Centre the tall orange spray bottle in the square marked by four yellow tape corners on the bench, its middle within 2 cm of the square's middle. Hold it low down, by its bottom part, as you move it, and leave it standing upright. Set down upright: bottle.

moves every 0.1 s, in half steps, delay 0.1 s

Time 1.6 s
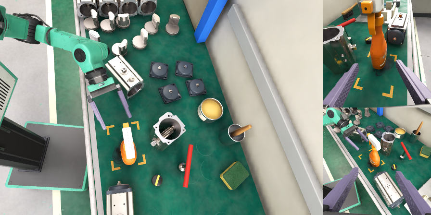C567 R479610226533566567588504453080e403616179 L488665296542550424413499451080e403654377

L503526486
hold
hold
hold
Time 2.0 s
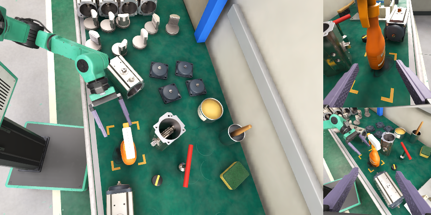C567 R479610226533566568588504454080e403616179 L489670293542550424412500452080e403656375

L498498500
L502500496
L509508485
L516520471
L523530456
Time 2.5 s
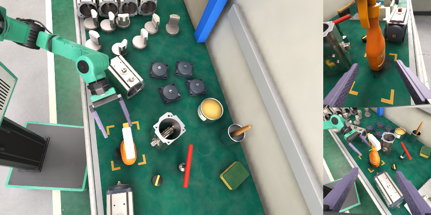C567 R479610226533566568588504454080e403616179 L490671291542550424412500452080e405656374

L529534448e529524452
L531536444
L529536444
L525532452
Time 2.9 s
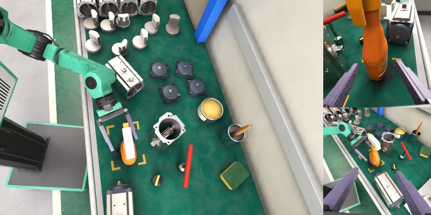C567 R479610226533566567588504453080e403616179 L496678281542550424412500452080e411661364

L520526461
L513516475
L507508490
L502500498
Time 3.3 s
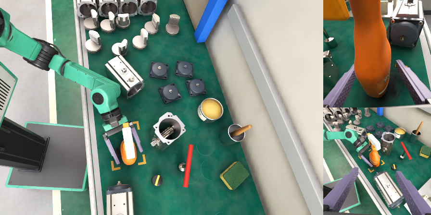C567 R479610226533566568588504453080e403616179 L501684272542550424412500452080e416663357

hold
L498498502
L498500502500500500460
L498500502500500500460
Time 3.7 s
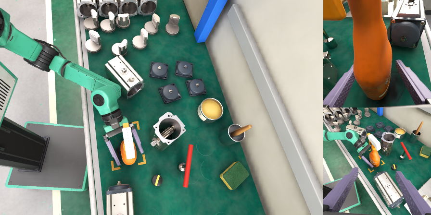C567 R479610226533566568588504454080e403616179 L501684271542550424412500452080e416663357

L498498502500500500460
L498498502500500500460
L498498502500500500490
L498498502500500500490
L498498502500500500490
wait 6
L498496502
L496496504
hold
hold
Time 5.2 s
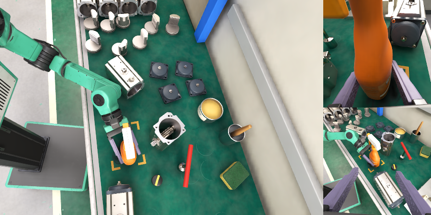C567 R479610226533566568588504454080e403616179 L501684271542550424412500452056e416663357

L498494502500498500500
L498486504500494500500
L498476506498490500500
L497464514500482498500
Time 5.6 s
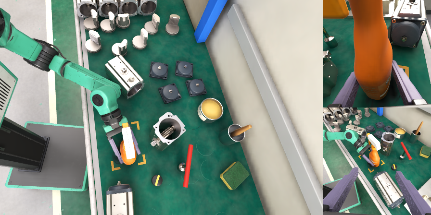C567 R479610226533566568588504454080e403616179 L501684272543551425413500450056e416663357

L496460526500474498500
L490474539500476500500
L486496541500484500500
L490508531
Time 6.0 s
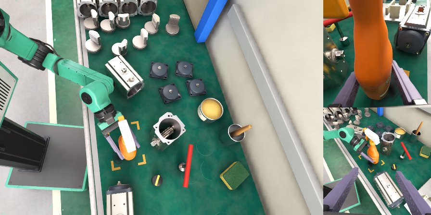C567 R479610226533566568588504454080e403616179 L500678276554550433422500437056e410663358

L495508514
L498504504
hold
L498496502
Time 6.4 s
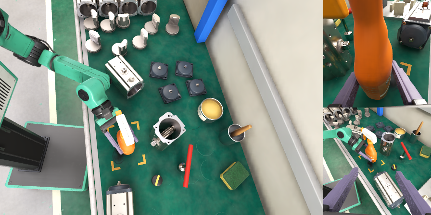C567 R479610226533566568588504454080e403616179 L499680280556550435424500435056e407663361

hold
L498498504
L498504502
L496512502
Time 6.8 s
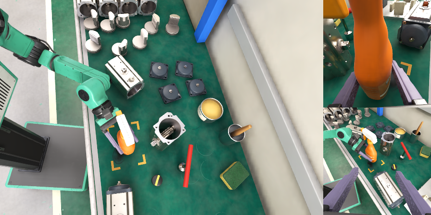C567 R479610226533566568588504454080e403616179 L500680280556550435424500435056e407663361

L496516502
L496516502
L498510502
L498504500
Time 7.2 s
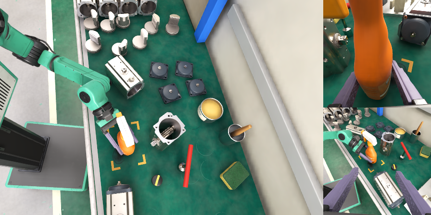C567 R479610226533566568588504454080e403616179 L499684280556550435424500435056e406662361

L498502502500498500490
L496502502500498500490
L496500500500500500490
hold
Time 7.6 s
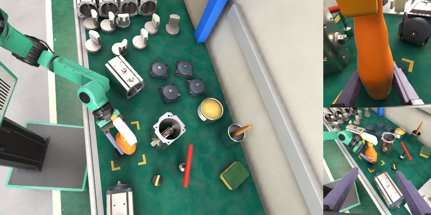C567 R479610226533566568588504454080e403616179 L499684280557550435425500434051e406663361

hold
hold
hold
L498496502
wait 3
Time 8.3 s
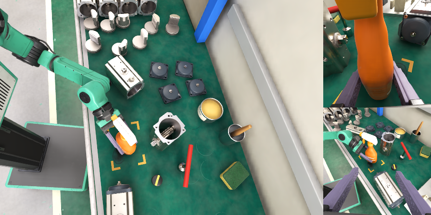C567 R479610226533566568588504454080e403616179 L499684280557550435424500434051e406663361

L498500500500500500529
hold
hold
hold
hold
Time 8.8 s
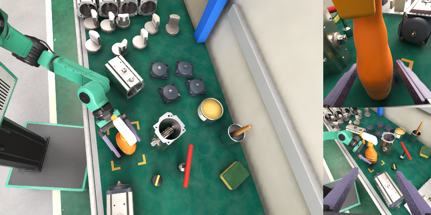C567 R479610226533566568588504454080e403616179 L499684280557550435424500434080e406663361

L491494511
L481486521
L468472536
L457458551
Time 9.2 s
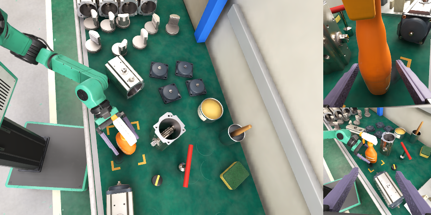C567 R479610226533566568588504454080e403616179 L497682283557550435425500434080e405662362

L449448557
L449442557
L451436555
L455434551
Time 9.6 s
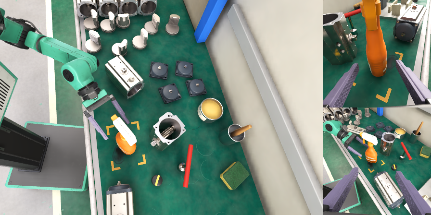C567 R479610226533566568588504454080e403616179 L487671295557550435425500434080e396656373

L464442540
L476458528
L487476515
L494490504
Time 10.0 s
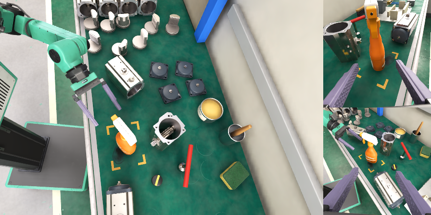C567 R479610226533566568588504454080e403616179 L481661302557550435424500434080e389648381

hold
hold
hold
hold
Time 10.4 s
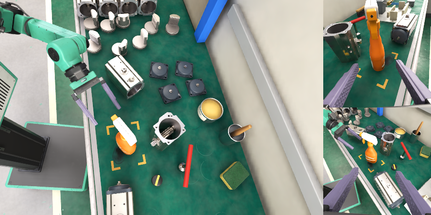C567 R479610226533566568588504454080e403616179 L480660302557550435424500434080e389648381

L498498502
hold
hold
hold
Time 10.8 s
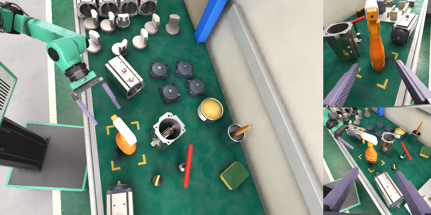C567 R479610226533566568588504454080e403616179 L480660302557550435425500434080e389648382

hold
hold
hold
hold
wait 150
done
